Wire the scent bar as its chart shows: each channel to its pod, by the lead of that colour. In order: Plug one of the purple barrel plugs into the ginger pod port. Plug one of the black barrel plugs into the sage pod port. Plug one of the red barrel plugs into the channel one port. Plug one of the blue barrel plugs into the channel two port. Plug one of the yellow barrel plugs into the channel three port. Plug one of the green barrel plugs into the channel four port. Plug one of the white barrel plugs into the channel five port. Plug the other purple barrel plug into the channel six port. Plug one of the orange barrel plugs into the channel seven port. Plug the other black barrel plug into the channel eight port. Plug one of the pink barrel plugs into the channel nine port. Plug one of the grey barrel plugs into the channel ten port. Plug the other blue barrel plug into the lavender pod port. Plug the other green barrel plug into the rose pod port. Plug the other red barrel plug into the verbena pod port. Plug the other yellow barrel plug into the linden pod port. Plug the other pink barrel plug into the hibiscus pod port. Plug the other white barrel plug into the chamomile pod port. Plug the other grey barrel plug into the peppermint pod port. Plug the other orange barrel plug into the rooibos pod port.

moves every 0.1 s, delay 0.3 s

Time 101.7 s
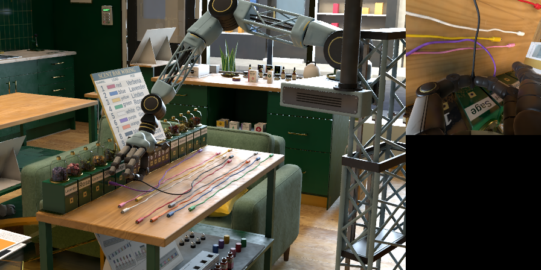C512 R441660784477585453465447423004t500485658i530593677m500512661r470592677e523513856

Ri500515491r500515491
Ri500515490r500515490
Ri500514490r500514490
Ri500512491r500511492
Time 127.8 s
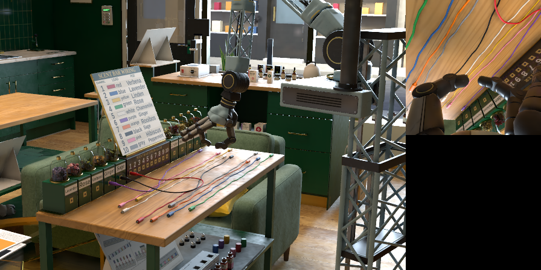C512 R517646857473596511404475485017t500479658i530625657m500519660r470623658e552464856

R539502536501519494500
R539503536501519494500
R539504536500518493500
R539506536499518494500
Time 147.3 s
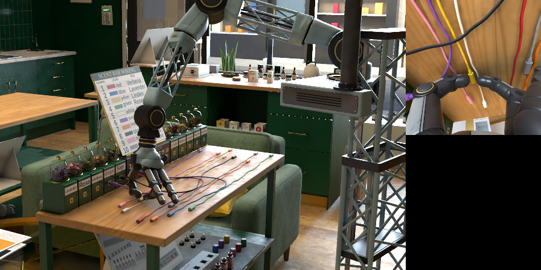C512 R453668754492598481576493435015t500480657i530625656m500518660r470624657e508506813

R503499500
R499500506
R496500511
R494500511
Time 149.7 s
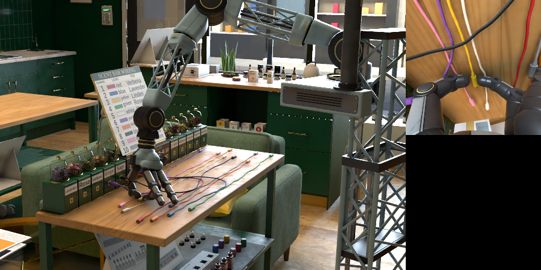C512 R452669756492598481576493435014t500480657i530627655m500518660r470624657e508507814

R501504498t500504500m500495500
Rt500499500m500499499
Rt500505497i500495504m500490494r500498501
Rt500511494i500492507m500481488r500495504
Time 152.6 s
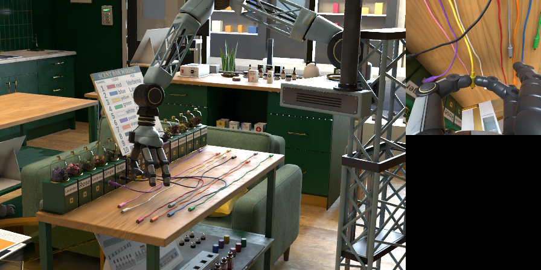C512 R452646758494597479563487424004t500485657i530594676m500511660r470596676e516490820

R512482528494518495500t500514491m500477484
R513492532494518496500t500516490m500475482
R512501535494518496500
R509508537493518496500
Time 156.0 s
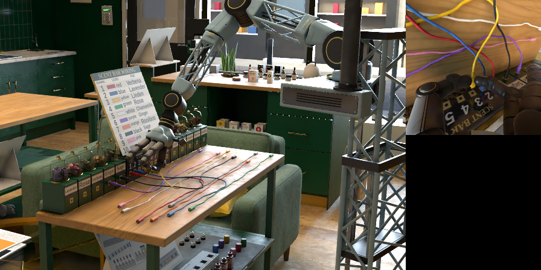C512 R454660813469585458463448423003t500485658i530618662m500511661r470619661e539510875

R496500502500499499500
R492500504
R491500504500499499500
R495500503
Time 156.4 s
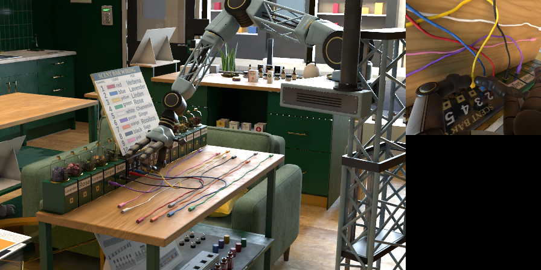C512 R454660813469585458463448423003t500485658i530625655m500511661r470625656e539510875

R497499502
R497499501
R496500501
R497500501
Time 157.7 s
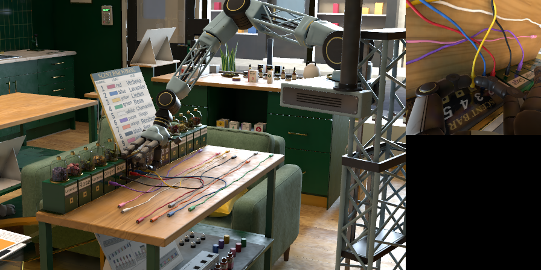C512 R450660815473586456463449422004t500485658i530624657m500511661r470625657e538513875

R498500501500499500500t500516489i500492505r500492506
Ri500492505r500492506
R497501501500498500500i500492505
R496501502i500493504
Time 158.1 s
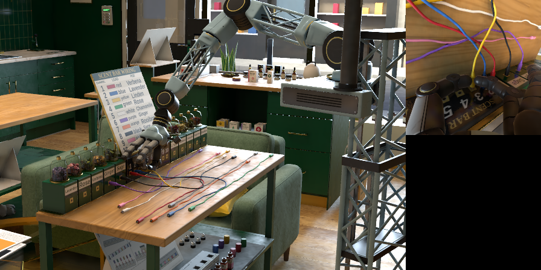C512 R450660815474586455463448422003t500485658i530615664m500511661r470618662e538514876

R494500503501498500500i500493504
R493500504501498499500i500494504
R491500504501498499500i500495503
R490500504501498500500i500494503r500492506
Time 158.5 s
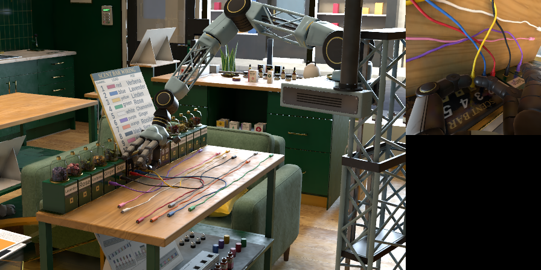C512 R449660815474585454465448422003t500485658i530605670m500511661r470618663e539515877

R489500505
R491500504
R491500504
hold
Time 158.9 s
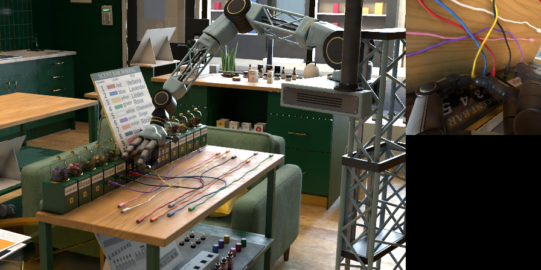C512 R448660816476585453468448421003t500485658i530598674m500511661r470618663e539517877

R494500502
R497500501
R499500500
R500500500
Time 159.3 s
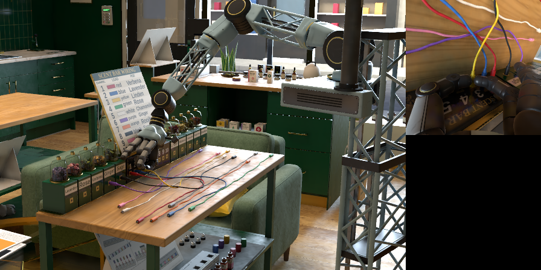C512 R447660816476585453468447421003t500485658i530596675m500511661r470618663e539517877

R499500500
R497500501
R495500502
R494500503
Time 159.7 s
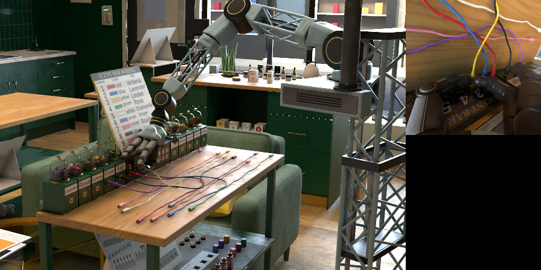C512 R447660816475585453468447421003t500485658i530596675m500511661r470618663e539517877

R495500502
hold
R496500502
hold
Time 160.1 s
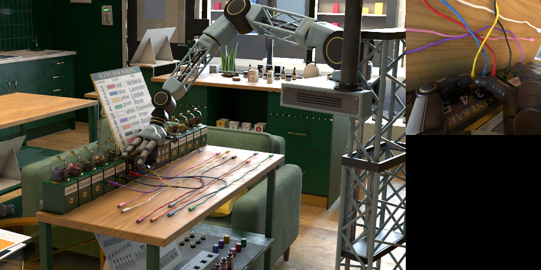C512 R447660816476585453468447421003t500485658i530596675m500511661r470618663e539517877

hold
R497500501t500509495m500486492r500496503
R498500501t500500501m500499500r500500501
Rt500499500m500501500
hold
Rt500499499m500501499r500501499
R500501500t500498500m500501500
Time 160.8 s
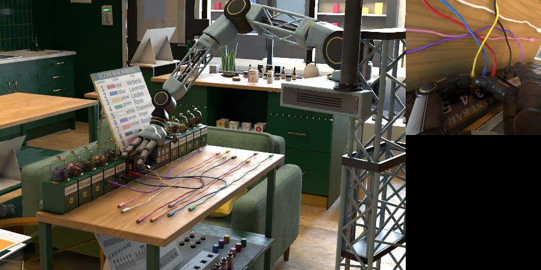C512 R447660816475585454468448421004t500484659i530596675m500512661r470619662e539517877

R501497501t500494500i500502499m500505500
R504493503t500491500i500514493m500507500r500503498
R508488505i500520488m500506499r500505496
R512484506t500497499i500519488m500503499r500504496
R513483505t500502500i500514490
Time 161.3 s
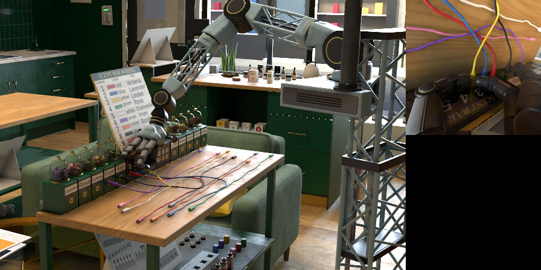C512 R447659816476585454468448421011t500481658i530597675m500515661r470620661e539515877

R513486503t500503500i500509493r500502498
R509491501i500506495r500503497
Ri500504497
Rr500505496
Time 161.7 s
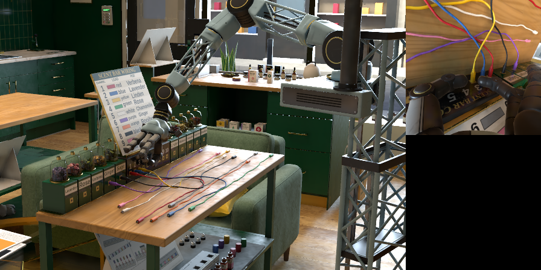C512 R451654819476586454468449421020t500476658i530618662m500519660r470621660e542510878

Rr500503497
Rr500504496
R506497502500501500500r500502498
R515493504501503500500r500501499
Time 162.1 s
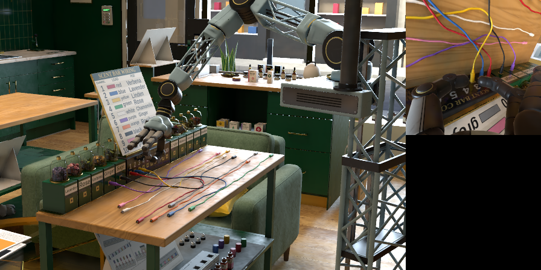C512 R453652819476586454468449421018t500478658i530625657m500519660r470623659e544508879

R527490509502506499500
R537489514503510499500
R543490521504514499500
R547492527505516499500
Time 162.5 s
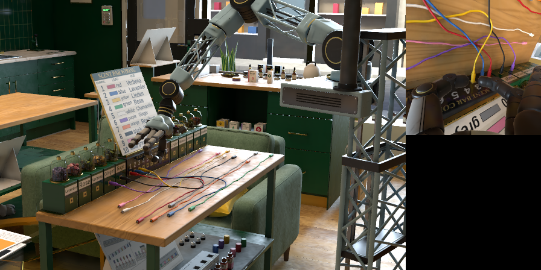C512 R457650820475586456466449421018t500478658i530624657m500519660r470625657e547502879

R548494530505517498500
R547497532505518497500
R546498534505518497500
R545499535505518497500
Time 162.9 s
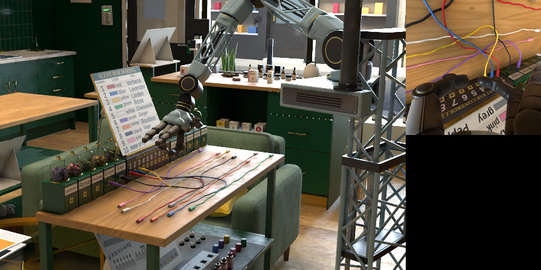C512 R474646829468589466450454427018t500478658i530624657m500519660r470624657e555486878

R545499535505518496500
R544500535505518496500
R544500534505518496500e506481489
R545500535505518495500e506483491
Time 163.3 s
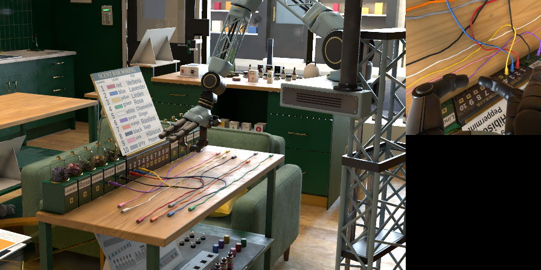C512 R493646843464591480431460439018t500478658i530624657m500519660r470624657e561475875

R545500535505518495500
R544500535505518495500
R543500535504518495500
R543500536504519494500
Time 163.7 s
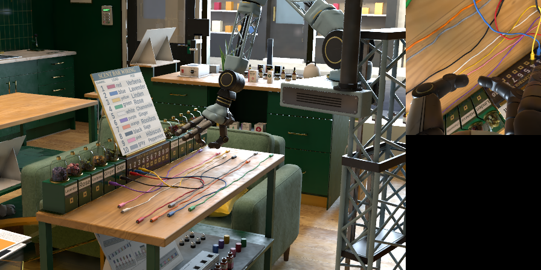C512 R508646856466594493418466454018t500478658i530624657m500519660r470624657e564470873

R544500536503519494500
R543500535503518494500
R543500535503518494500
R544500536502518494500
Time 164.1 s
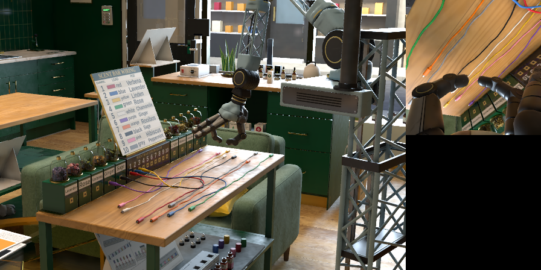C512 R526645870472596506407474476018t500478658i530624657m500519660r470624657e568465872

R543501536502518494500
R544502536502518494500
R543504535501518493500
R542506535501518493500
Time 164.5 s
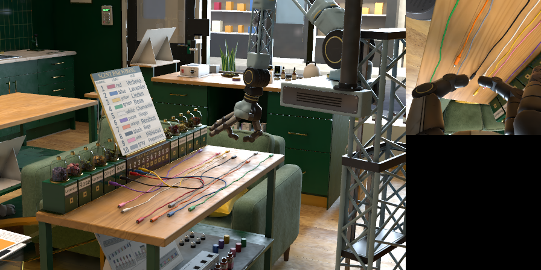C512 R546645886483597516402482503018t500478658i530624657m500519660r470624657e572463872

R538509532501516494500
R534511528500512496500
R527512522500508497500
R521512517500505498500
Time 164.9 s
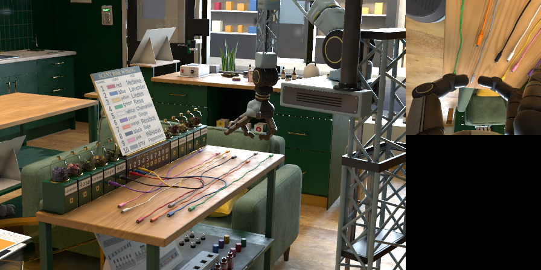C512 R564647901495598520404490527018t500478658i530624657m500519660r470624657e572465874

R513509510e504510510
R506505504e502505505
Re500502501
hold
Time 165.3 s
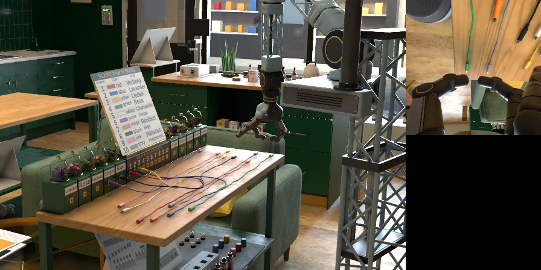C512 R574652909500598520408493537018t500478658i530624657m500519660r470624657e574469879

hold
R501509499500502499500t500502500m500498500e497508505
R503518498501503499500t500502499m500498499e496517511
R503527498501504500500t500507496i500498502m500490495r500495504e495525515
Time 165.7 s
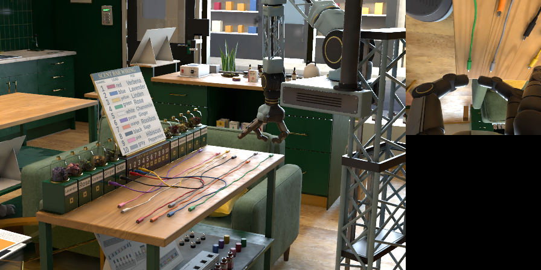C512 R575653910501598520407493537018t500478658i530624657m500519660r470624657e575470880

R503529498500504500500t500502500i500500499m500498500r500501500e495527516
R502527498500503500500t500504498i500499501m500494498r500498502e495526515
R501523499t500498502i500502498m500503503r500502498e497522513
R501518499t500499501i500504496r500501499e499518510
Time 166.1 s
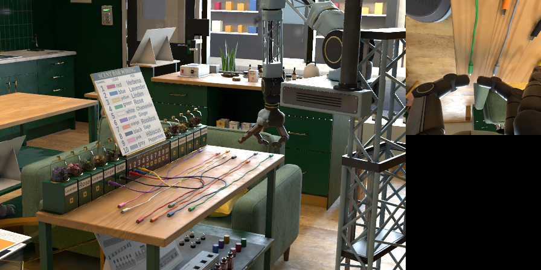C512 R576660909502598520409493541008t500482656i530624658m500514657r470622659e573479885

R501513500i500503497
R500506500i500504497
hold
Ri500502498
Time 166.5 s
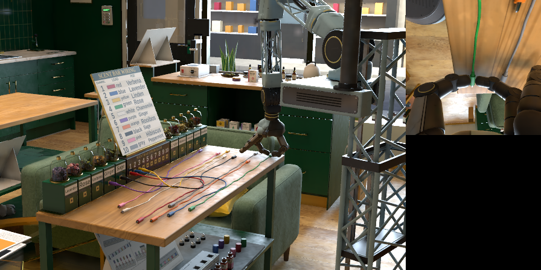C512 R577669909503598520410494543009t500482657i530622659m500514659r470623658e572485888

Rt500498502
Rt500498503m500501501
Rt500502502m500497500
Rt500503502m500495501
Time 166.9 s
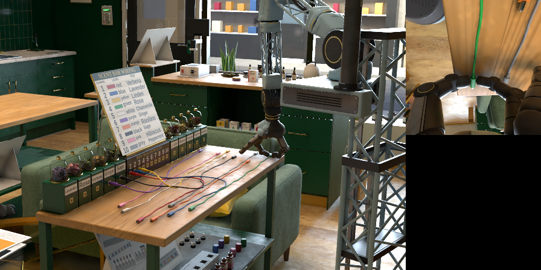C512 R577669909503598520410494543010t500483656i530625657m500515660r470624657e572486889

R499504500m500495500
Rt500501500m500496498
Rt500502499i500495504m500494496r500495504
Rt500501499i500494505m500496497r500495505
Rt500502500i500494505m500496498r500495504
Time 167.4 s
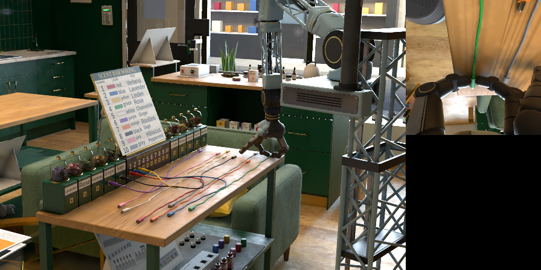C512 R577669909503598520410494543006t500484657i530625657m500513660r470624657e571486889

R499503500r500496503
hold
hold
hold
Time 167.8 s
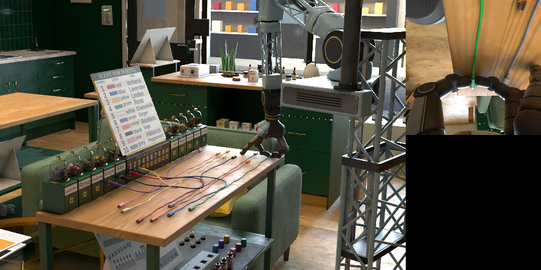C512 R577670909503598520410494543006t500484656i530620661m500513659r470620661e571486889

hold
R499501500
R499498500
R499494500
R500490500
R500486500
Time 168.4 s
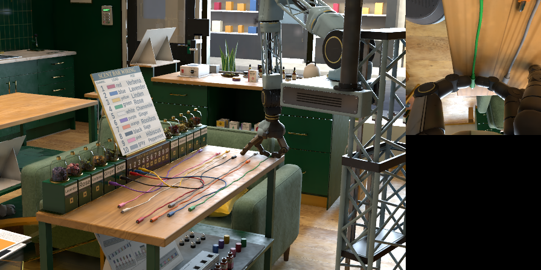C512 R577669909503598520410494543006t500484656i530618662m500513659r470617663e572486889

R500483500
R500482500i500498501m500496499r500499501
R500483499i500497502r500498502
R500488500i500497502r500497502
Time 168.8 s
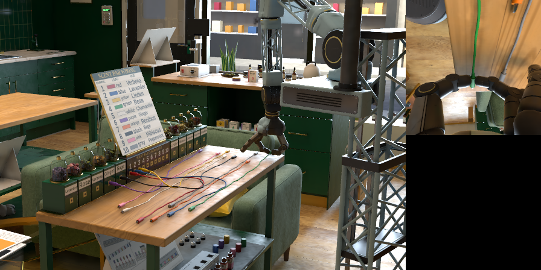C512 R576664909503598520410493543005t500484657i530618663m500513659r470617663e572481886

R500494500t500503499i500497502r500497502
hold
hold
R497489500500499500500t500503499i500498502m500495498r500498502
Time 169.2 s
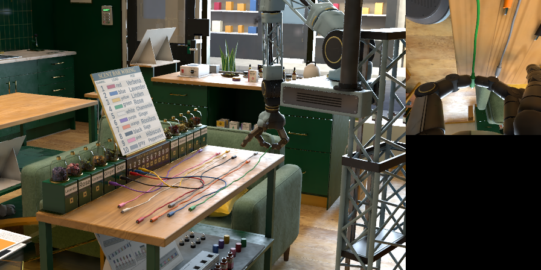C512 R576659909503598520410493543005t500484657i530615664m500512660r470615665e573476884

R492476499500496501500t500504498i500497503m500494497r500496503
R485463497501492502500i500496503m500493497r500495503
R480459494501489503500t500505497m500492496
R470459490501486504500r500496502
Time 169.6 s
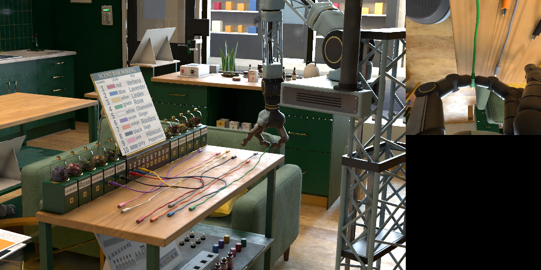C512 R575655909502598520409493541005t500484657i530612667m500512660r470612667e573472881

R462464486500484505500t500506497i500498501m500491496r500498501
R454473482500483505500t500507497m500491495
R450483480500483505500m500490495r500501500
R447492477500483505500t500508496i500501500m500489494
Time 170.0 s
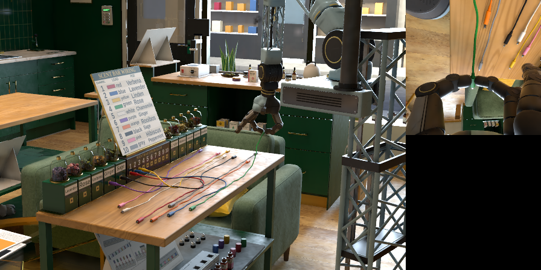C512 R564639905493597521404488523004t500484657i530608669m500512660r470607670e578458870

R446496477500483506500m500488494
R447498476499483506500t500509495m500487493
R447499476499483506500i500501499m500486492r500499500
R448500473499483506500
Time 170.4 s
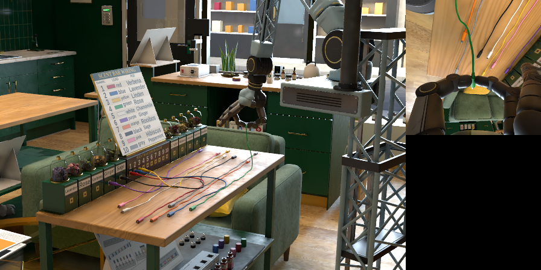C512 R546634897483597519402482503004t500485657i530609669m500512660r470608669e577454866

R451502468498483506500t500510494m500484491r500499501
R455504464498483505500i500498501r500499501
R458506462498483505500
R460508458497483506500t500511494i500496502m500482490r500497501e495517515
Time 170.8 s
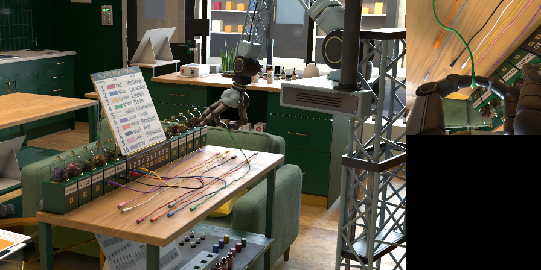C512 R522634885471595512406474477004t500485657i530610669m500512660r470608670e573457866

R463510456497483506500t500512493i500496502m500482489r500497501e496520517
R466510456497483505500e493522516
R466511454496483505500t500513492i500497502m500480488r500498501e490523514
R465510454496483505500e488524513
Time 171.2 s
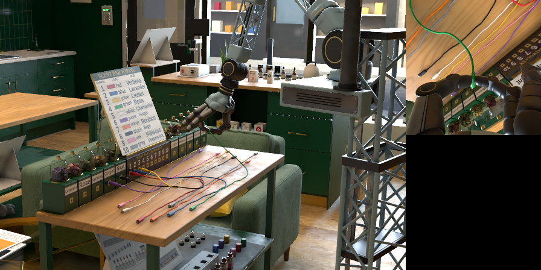C512 R505637868463593501416468457003t500485658i530605671m500512661r470604671e568463869

R466511454496483505500i500497502m500479487r500497502e486526512
R466511454496483504500t500514491i500497501m500478486r500497502e485527512
R466512454496483504500
R465512456495483504500t500515490i500497501m500477485r500497501
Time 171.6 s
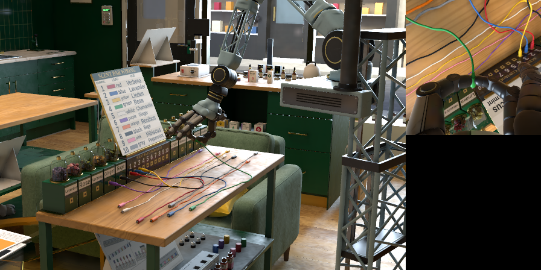C512 R491641849459591488430461440003t500485658i530602673m500512661r470602672e562471873

R464514458495483503500
R461519463495483503500i500498502m500475484r500497501
R459524469496485503500
R462526479496488502500t500516489i500497502m500474483r500498501
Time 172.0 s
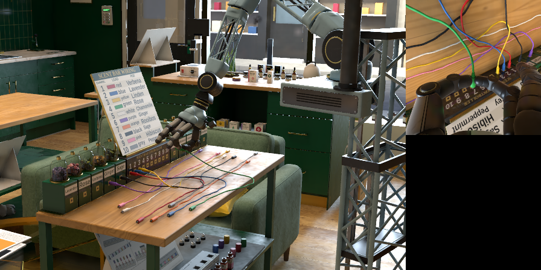C512 R479645833460588475446455429003t500486658i530599674m500512661r470599674e557480875

R467525487497491502500
R473521493498494502500
R480517497499497501500r500498501
R489509499
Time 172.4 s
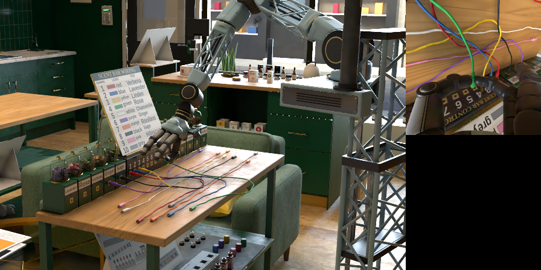C512 R462655821464585462463450422003t500485658i530597676m500512661r470597675e547502880

Rt500515490i500499500m500477485r500498501
Rt500512492i500498501m500481488r500497502
Rt500509495i500496501m500487493r500496502
Rt500508495i500497501m500488493r500498501
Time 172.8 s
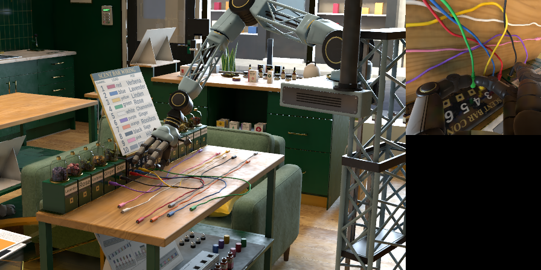C512 R457660820465585460466449421003t500485658i530596676m500512661r470595676e544509880

Ri500499500
Ri500515492r500515493
Rr500516492
Ri500515491r500515491
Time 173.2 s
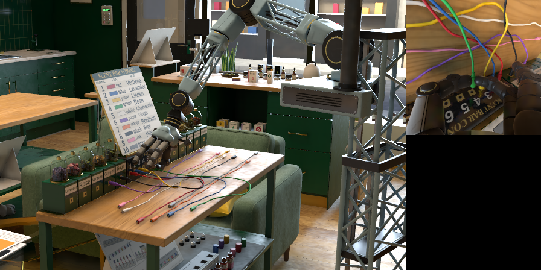C512 R457660820464585460466449421003t500485658i530592677m500512661r470592677e544509880

R500500500i500515490r500515490
Ri500514490r500514490
Rr500513490
Ri500507495r500510492
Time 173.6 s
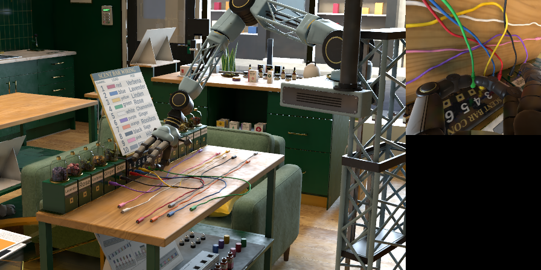C512 R457660820464585460465449421003t500485658i530611667m500512661r470611667e544509880

hold
hold
hold
R496500502498499497500
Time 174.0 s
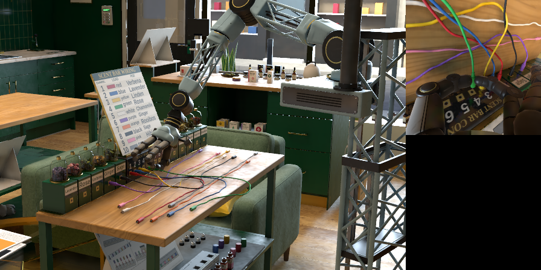C512 R457660820464585460465449421003t500485658i530622659m500512661r470625657e544509880

R492500504497498494500
R492500505
R495500503499499498500
R497499501
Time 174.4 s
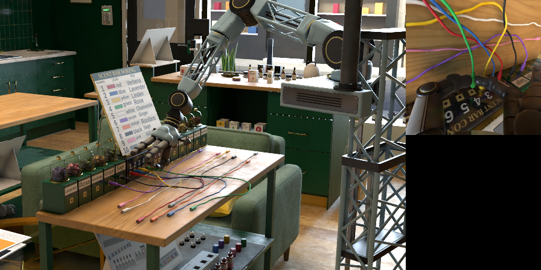C512 R455660821468585458464448422003t500485658i530623658m500512661r470626655e544511880

R497499501
R496500501
R497500501
hold
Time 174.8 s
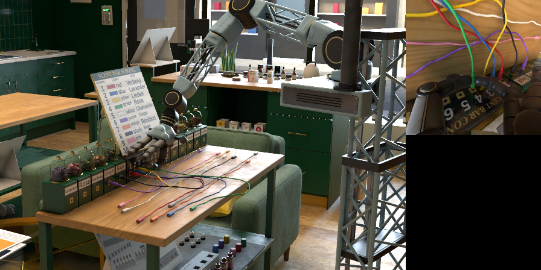C512 R454660821470585457464448422003t500485658i530623658m500512661r470626655e544513881

hold
hold
R499499501499499499500t500503499m500494497r500497502
R499499501499498498500t500507496i500494505m500488493r500494505
